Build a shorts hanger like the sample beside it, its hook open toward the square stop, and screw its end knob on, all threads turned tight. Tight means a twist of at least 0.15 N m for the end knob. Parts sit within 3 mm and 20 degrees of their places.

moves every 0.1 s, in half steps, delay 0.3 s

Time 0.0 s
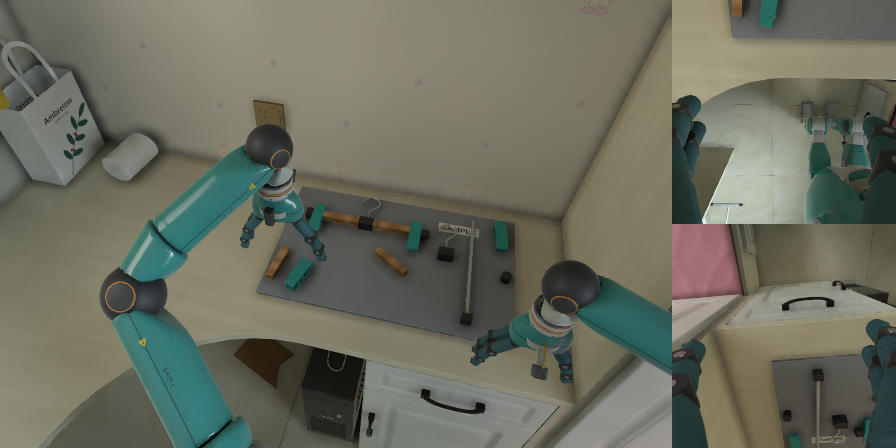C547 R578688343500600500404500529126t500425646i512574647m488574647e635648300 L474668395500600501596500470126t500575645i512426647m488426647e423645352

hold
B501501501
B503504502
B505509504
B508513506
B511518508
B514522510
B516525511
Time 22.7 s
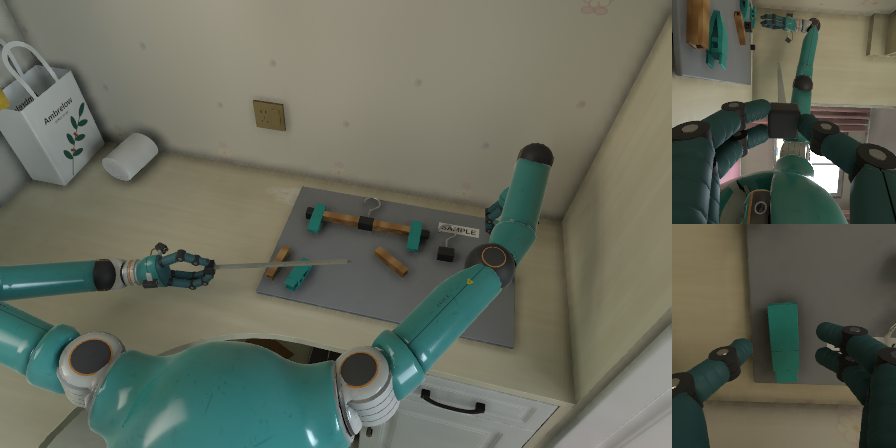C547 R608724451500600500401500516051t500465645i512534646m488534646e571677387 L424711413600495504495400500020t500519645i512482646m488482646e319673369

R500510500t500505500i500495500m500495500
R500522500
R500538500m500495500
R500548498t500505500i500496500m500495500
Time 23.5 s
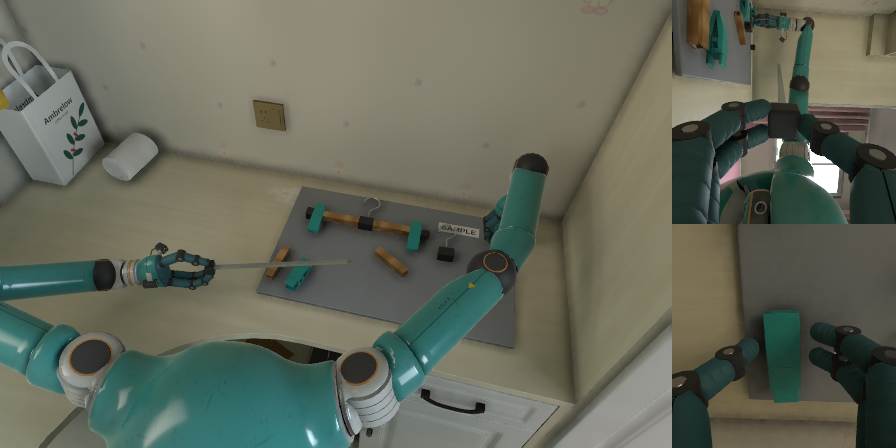C547 R608732451500600500401500516039t500472645i512528646m488528646e572681386 L424711413600495504495400500020t500519645i512482646m488482646e319673369

Rt500504500i500496500m500495500
Rt500504500i500496500m500495500
Rt500499500i500496500m500501500
Rt500505498i500497499m500496498
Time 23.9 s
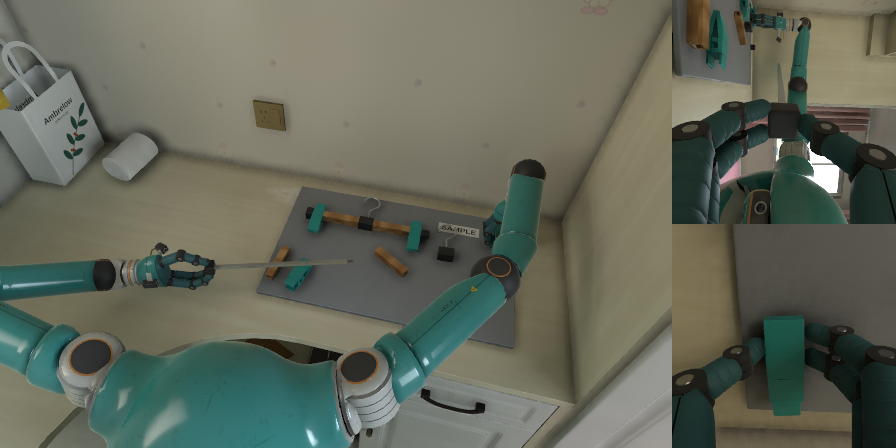C547 R608735451501600500401501516029t500477645i512524646m488522647e574683384 L424711413600495504495400500020t500519645i512482646m488482646e319673369

Rt500515494i500490497m500489496
Rt500524490i500484495m500482494
Rt500525489i500482493m500481493
Rm500480493
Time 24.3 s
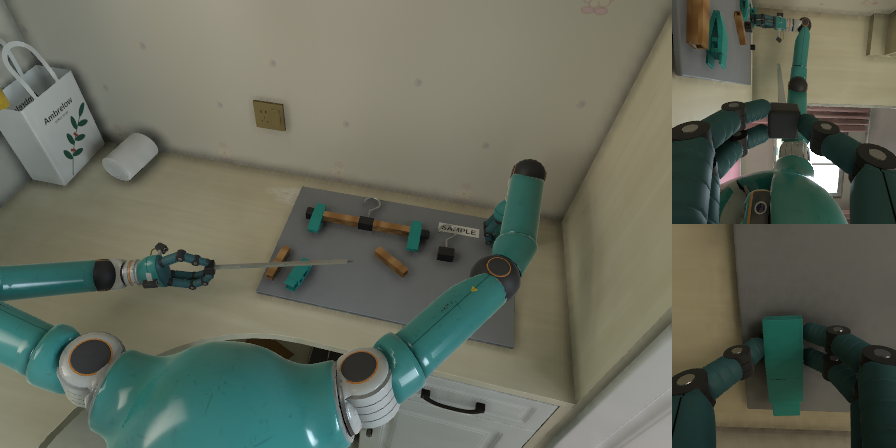C547 R608735451501600500401501516026t500478645i512522646m488521646e574683384 L424711413600495504495400500020t500519645i512482646m488482646e319673369

Ri500481493
hold
hold
R500490502498498502500
R498476500
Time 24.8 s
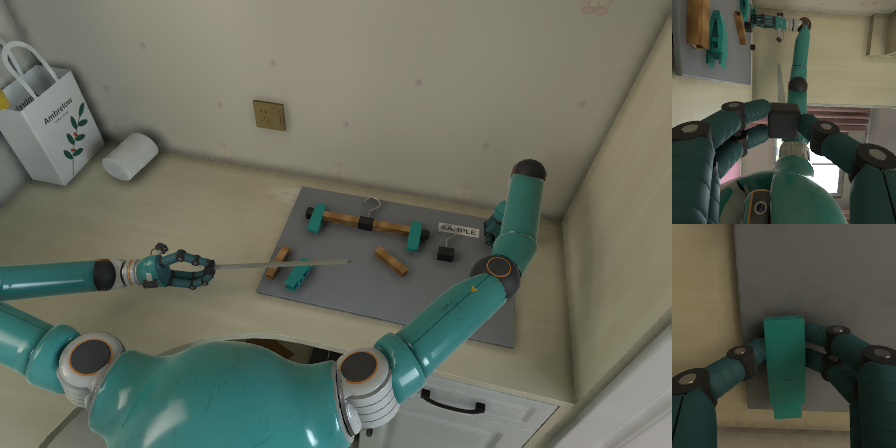C547 R608735451501600500401501516023t500480645i512521646m488520646e574683384 L424711413600495504495400500020t500519645i512482646m488482646e319673369

R487462495e505476487 Le502500502
R474452485500498500500
R454458475
R436468466500496500500
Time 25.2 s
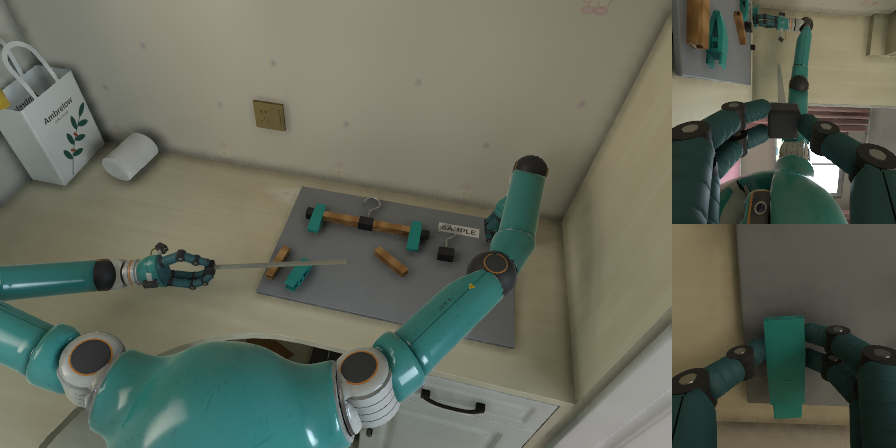C547 R608732451500600500401500515023t500480645i512521646m488520646e573682386 L424711413600495504495400500020t500519645i512482646m488482646e319673369

R420474457500494500500
R406476450500494500500
R397476446500494502500
R393476445498494502500
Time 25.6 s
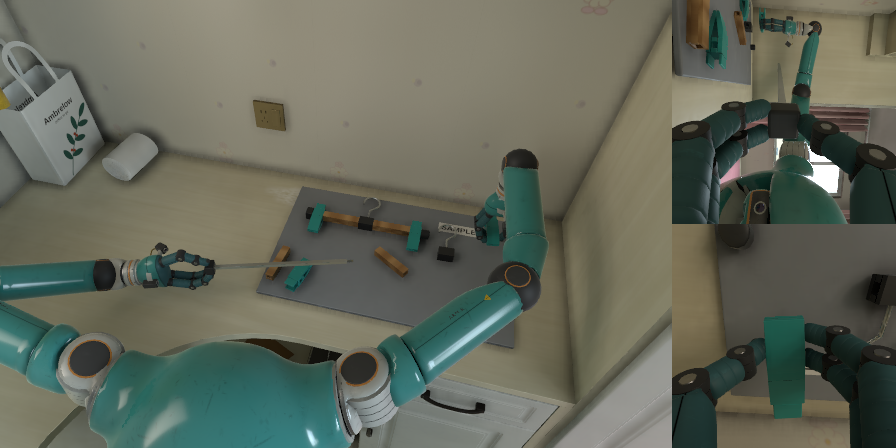C547 R597723445500600500401500513023t500480645i512521646m488520646e579676375 L424711413600495504495400500020t500519645i512482646m488482646e319673369

R393476445498494500500
R392476443498492500500
R395474444498492502500
R393474445498494502500e498484492
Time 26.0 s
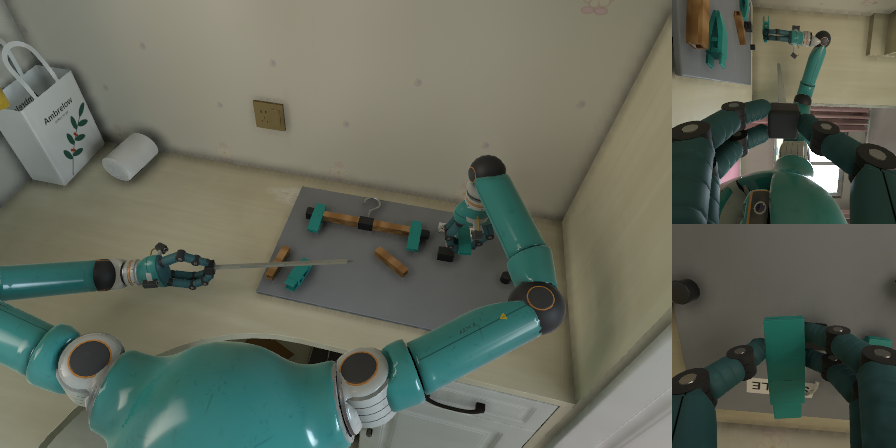C547 R574718434501600500400501508023t500480645i512521646m488520646e584673362 L424711413600495504495400500020t500519645i512482646m488482646e319673369

R391474445498494502500
R393476445498494502500
R395476446498492500500
R395476448500492500500
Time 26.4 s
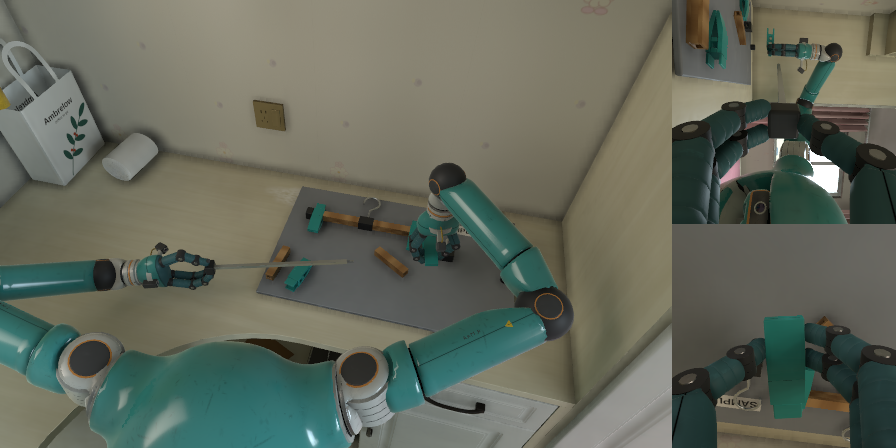C547 R551713422501600500400501503023t500480645i512521646m488520646e585670358 L424711413600495504495400500020t500519645i512482646m488482646e319673369

R401480455
R411484465498496502500e477490548
R432490477e474488544
R457496490
